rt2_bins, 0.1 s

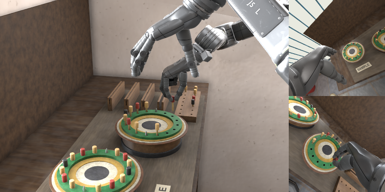R 427 -74 169, 2 1 -100, 99 12 2, 5, tips 15 37 124, 24 55 125, 6 58 125, -10 40 61, -21 40 56. L 414 319 394, 0 0 -100, -100 5 0, 96, tips 15 12 123, 21 -106 124, 4 -106 125, -13 -107 122, -28 -104 102. Base. Camera 347 998 620, 15 -91 -39, -99 -16 0

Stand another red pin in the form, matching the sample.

0 129 147 127 127 128 128 255 128 128 128 128 128 128 128 128 128 128 128 128 128 128 128 128 128 128 128 128 128 0 128 128 128 128 128 128 128 128 128 128 128 128 128 128 128 128 128 128
